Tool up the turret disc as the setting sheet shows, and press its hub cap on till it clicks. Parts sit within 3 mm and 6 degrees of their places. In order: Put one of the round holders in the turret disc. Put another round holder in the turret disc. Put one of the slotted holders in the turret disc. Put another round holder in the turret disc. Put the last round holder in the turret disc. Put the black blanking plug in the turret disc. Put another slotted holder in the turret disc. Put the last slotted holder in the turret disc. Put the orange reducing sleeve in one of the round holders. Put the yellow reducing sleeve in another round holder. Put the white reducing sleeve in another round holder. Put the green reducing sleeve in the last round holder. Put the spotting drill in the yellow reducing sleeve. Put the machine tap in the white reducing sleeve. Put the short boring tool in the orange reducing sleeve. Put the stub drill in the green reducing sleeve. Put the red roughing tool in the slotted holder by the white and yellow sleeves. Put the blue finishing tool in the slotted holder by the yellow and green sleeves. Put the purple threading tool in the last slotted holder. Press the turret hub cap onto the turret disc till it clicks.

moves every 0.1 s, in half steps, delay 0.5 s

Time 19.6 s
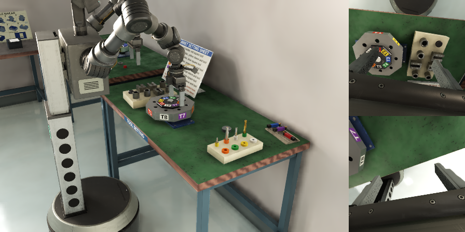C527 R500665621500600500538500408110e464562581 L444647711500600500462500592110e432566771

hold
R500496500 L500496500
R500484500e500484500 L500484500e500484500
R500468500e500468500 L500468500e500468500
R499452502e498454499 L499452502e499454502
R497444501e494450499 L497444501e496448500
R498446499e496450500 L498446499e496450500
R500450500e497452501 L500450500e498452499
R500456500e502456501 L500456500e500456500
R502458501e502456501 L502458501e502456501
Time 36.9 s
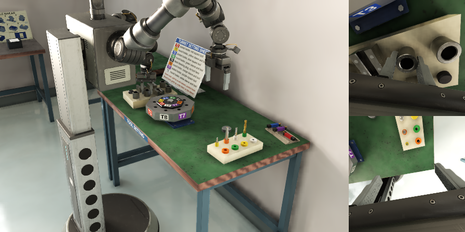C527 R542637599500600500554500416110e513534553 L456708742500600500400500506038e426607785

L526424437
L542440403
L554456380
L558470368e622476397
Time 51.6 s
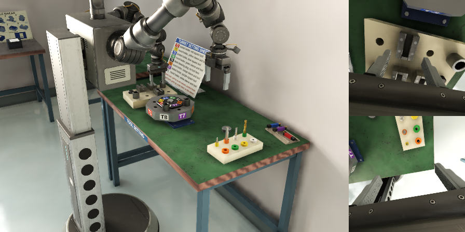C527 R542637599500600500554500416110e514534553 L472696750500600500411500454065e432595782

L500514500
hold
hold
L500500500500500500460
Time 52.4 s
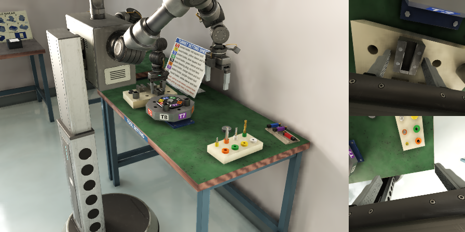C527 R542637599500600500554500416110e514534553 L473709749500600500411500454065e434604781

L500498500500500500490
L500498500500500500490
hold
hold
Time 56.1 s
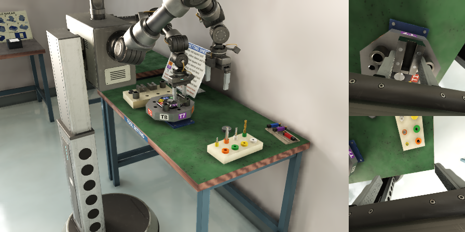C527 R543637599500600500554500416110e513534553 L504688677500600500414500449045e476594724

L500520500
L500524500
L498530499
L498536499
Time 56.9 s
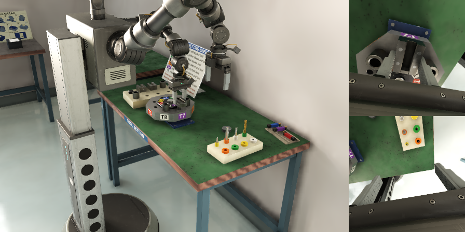C527 R543637599500600500554500416110e513534553 L504694677500600500414500449045e476598724

hold
hold
hold
hold
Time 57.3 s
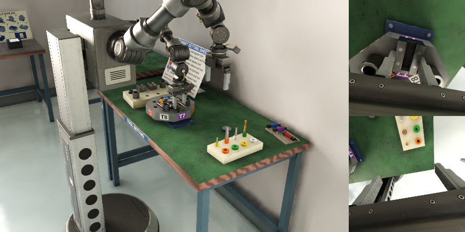C527 R543637599500600500554500416110e513534553 L504701677500600500414500449045e476603723

hold
hold
L499498502
hold
hold
L498502499500500500513
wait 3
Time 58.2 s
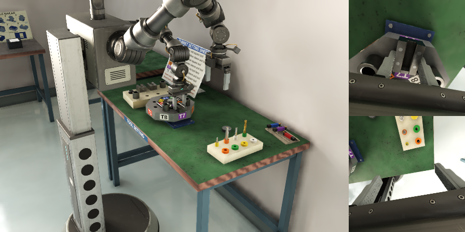C527 R542637599500600500554500416110e513534553 L504701677500600500414500449045e476603723

L500490500
L500474500
L497454514500498500500
L490434536500492500500
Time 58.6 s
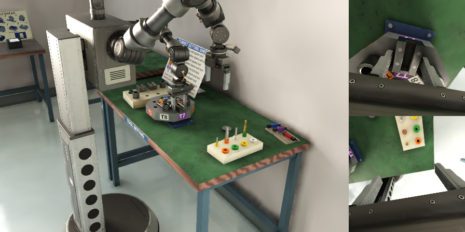C527 R542637599500600500554500416110e513534553 L504701677500600500414500449058e476604723

L482432572500486500500
L472446609500478500500
L466468638500472500500e446466620
L463484648499468502500
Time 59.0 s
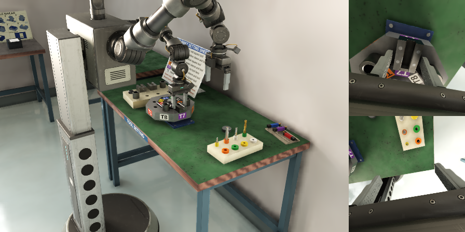C527 R543637599500600500554500416110e513534553 L504698677500600500414500449058e476602723

L463494648499466502500
L461502647499464502500
L463502648502462501500
L463504648502460501500
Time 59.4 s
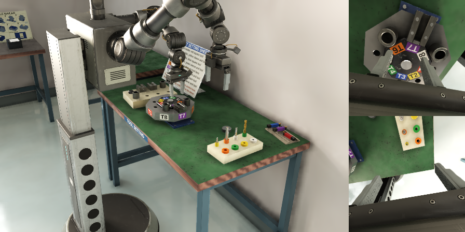C527 R542637599500600500554500416110e513534553 L500686693501600500420501440058e471593737

L464504646500462500500
L462504649500462500500
L462504645500466500500e417496558
L463506643502470501500
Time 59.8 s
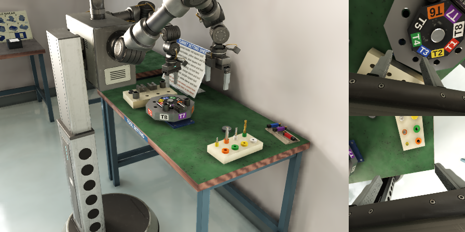C527 R542637599500600500554500416110e514534553 L493685722500600499437500422058e457591761

L469514628502476501500
L474526601502482501500
L482534569501488498500
L491534534
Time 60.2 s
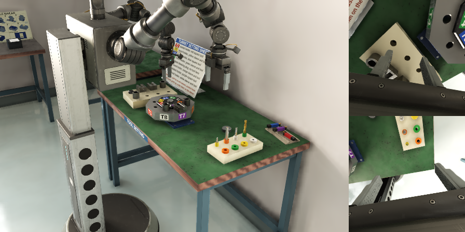C527 R542637599500600500554500416110e513534553 L484686755500600499462499407058e435591780

L498526512
hold
L501502498
hold
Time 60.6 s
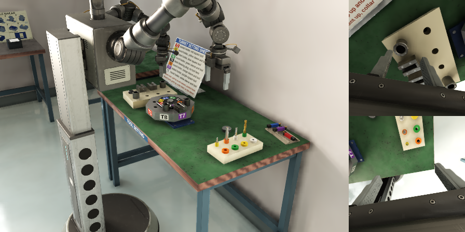C527 R542637599500600500554500416110e513534553 L479690775500600500474500403058e426592785

hold
L499518497
L500538496
L500556496
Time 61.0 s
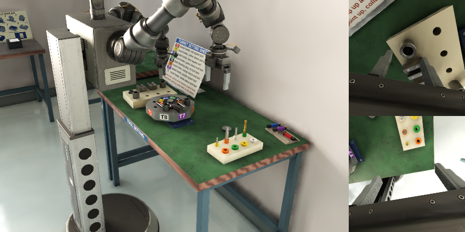C527 R542637599500600500554500416110e513534553 L478694778500600500476500403058e425596786

L501558498
L500548500
L500532500
L500516500500500500500
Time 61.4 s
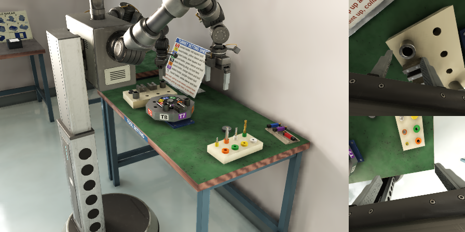C527 R542637599500600500554500416110e513534553 L478696777501600500476500403058e425596786

hold
hold
L500498500500500500460
L500498500500500500460
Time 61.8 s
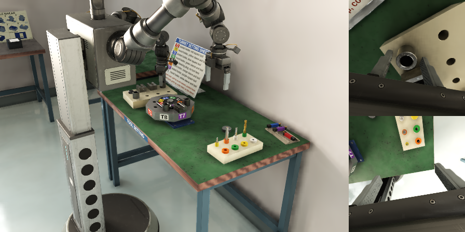C527 R543637599500600500554500416110e513534553 L478707777500600500476500403058e427603785

L500498500500500500460
L498500499500500500460
L500500500500500500460
hold
hold
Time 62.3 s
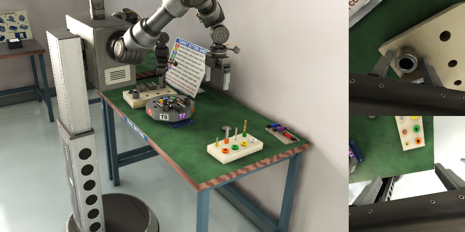C527 R542637599500600500554500416110e513534553 L478708777500600500476500403058e427605784

hold
L500484500
L500466500
L501442498
L500428491
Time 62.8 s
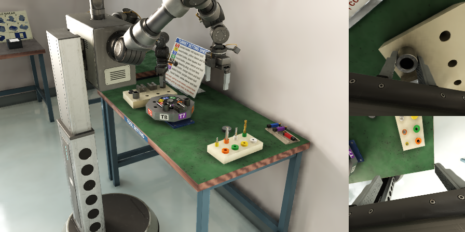C527 R542637599500600500554500416110e513534553 L478708777500600500476500403038e428605784

Re502500501 L510422464e506448497
L523430431e526456484
L536444397e549466472
L541458375e568480457
L544468365e577486448
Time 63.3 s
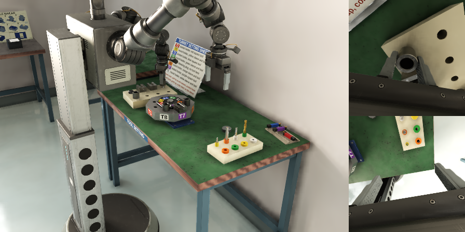C527 R543637599500600500554500416110e513534553 L478702777500600500475500403038e426601785

L544474360e581492441
L543478362e586478428
L541486370e582472421
L535498392
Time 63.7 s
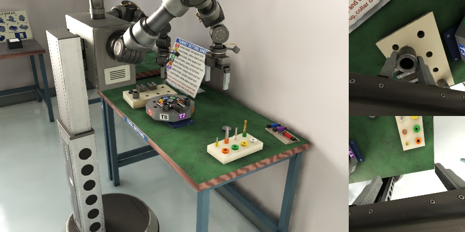C527 R542637599500600500554500416110e514534553 L482689766500600500476500403038e430593783

L527512415
L515520449
L507524479
L502516496
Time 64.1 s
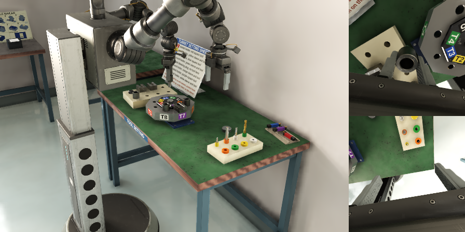C527 R542637599500600500554500416110e514534553 L491683738500600500476500403038e447590771

hold
L498498499
hold
hold
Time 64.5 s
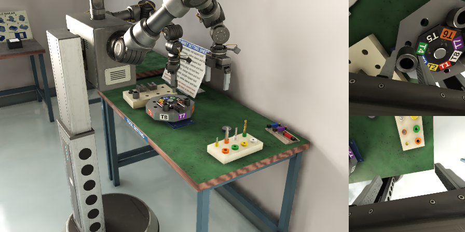C527 R543637599500600500554500416110e513534553 L497685720500600500475500403038e458590759

L499506502
L499516502
L500520500
L501520498
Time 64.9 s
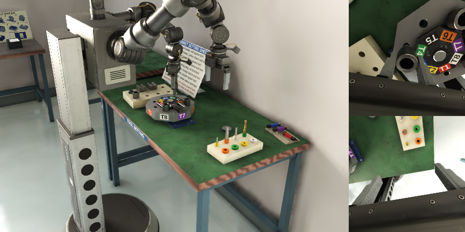C527 R542637599500600500554500416110e514534553 L497687720500600500476500403038e458592759

L500526500
L498534499
L498538499
L498536499
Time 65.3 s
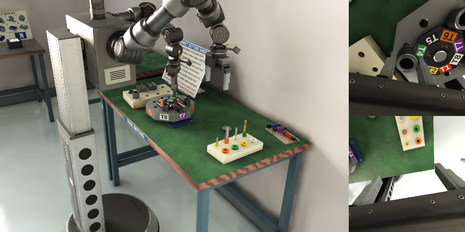C527 R542637599500600500554500416110e513534553 L497689720500600500476500403038e459593759

L498526499
L499514497
hold
L498500499
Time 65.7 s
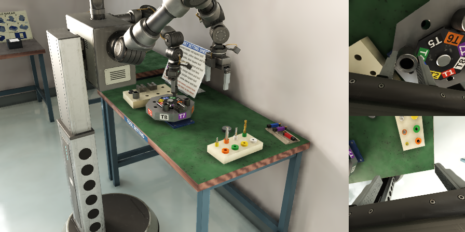C527 R542637599500600500554500416110e513534553 L497695720500600500476500403038e459598758

hold
hold
L498500499500500500514
hold
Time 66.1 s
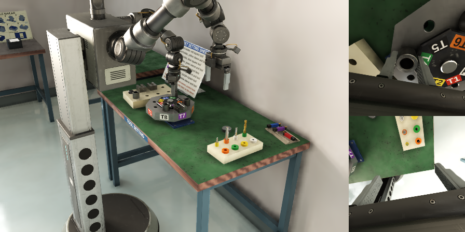C527 R543637599500600500554500416110e513534553 L497700720500600500476500403038e460601758

hold
hold
L500492500
L500476500
L489456503
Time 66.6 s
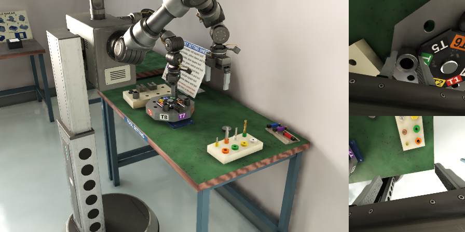C527 R542637599500600500554500416110e514534553 L497700720500600500476500403042e460601758

L469442508
L433444516500500500507
L392458529e439462565
L363476536
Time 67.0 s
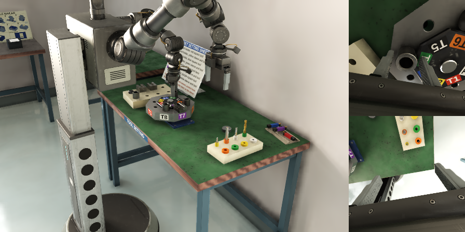C527 R542637599500600500554500416110e513534553 L497699720500600500476500403052e460601758

L351488539
L351498539
L353504538
L368512532
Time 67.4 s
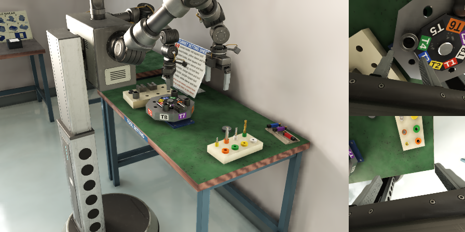C527 R543637599500600500554500416110e514534553 L488689722501600500476500403052e455594763

L389524525e431524541
L425532517
L461534509
L488524505
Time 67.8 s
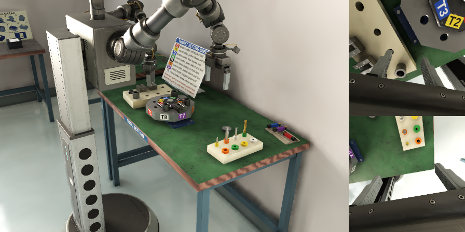C527 R542637599500600500554500416110e513534553 L460687730501600500476500403059e439591777

hold
L500504500
hold
hold
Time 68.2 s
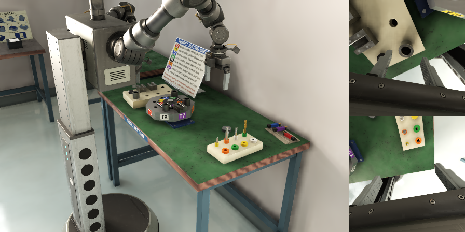C527 R542637599500600500554500416110e513534553 L440692734501600500476500403059e425596786

L502518501
L503538499
L501554498
L501558498
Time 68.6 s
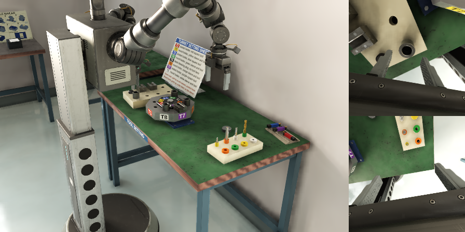C527 R543637599500600500554500416110e513534553 L440694734500600500475500403059e423599787

L500550500
L500532500500500500500
L498514499
L500504500
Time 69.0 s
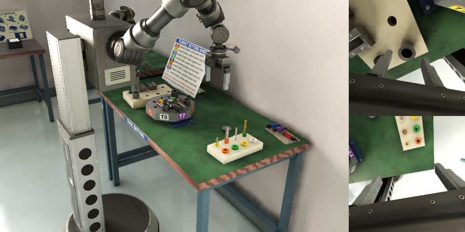C527 R542637599500600500554500416110e513534553 L440699734500600500475500403059e424602787

hold
L500500500500500500460
L500500500500500500460
L500500500500500500460
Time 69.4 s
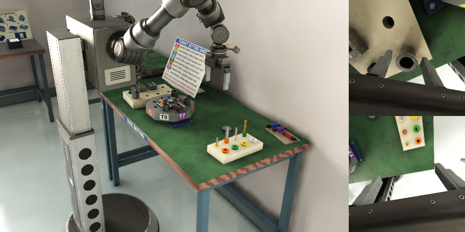C527 R542637599500600500554500416110e513534553 L440707734500600500475500403059e423611786

L500500500500500500460
L500500500500500500490
L500500500500500500490
L500500500500500500490
hold
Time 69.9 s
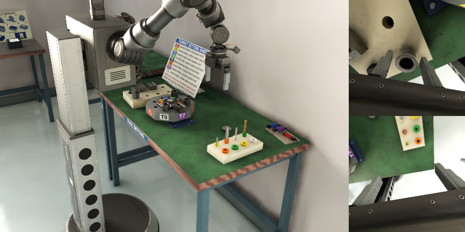C527 R542637599500600500554500416110e513534553 L440708734500600500475500403041e423611786

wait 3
L500484500
L500468500e506466501
L500446500
L503430495
L525422479
L550424461
L577438436
